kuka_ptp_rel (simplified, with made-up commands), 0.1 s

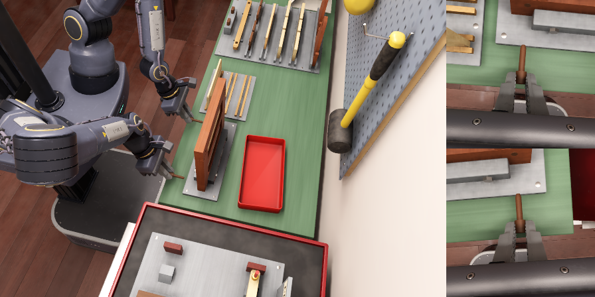R joints 15 48 34 133 -113 49 111, 399 -119 45, 41 0 -91, 1 -100 0, 12. L joints -17 43 3 132 -113 30 127, 397 100 46, 41 1 -91, 1 -100 0, 12. Torso joints 528. Base. Camera 650 -566 972, -10 52 -85, 97 23 3

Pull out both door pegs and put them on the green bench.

R: PTP_REL {A1 0.23, A2 1.39, A3 -0.61, A4 -0.21, A5 -1.80, A6 0.47, A7 0.98}
R: GRIP(0.0)
L: PTP_REL {A1 0.73, A2 1.44, A3 0.41, A4 -0.24, A5 -1.81, A6 0.91, A7 1.49}
L: GRIP(0.0)
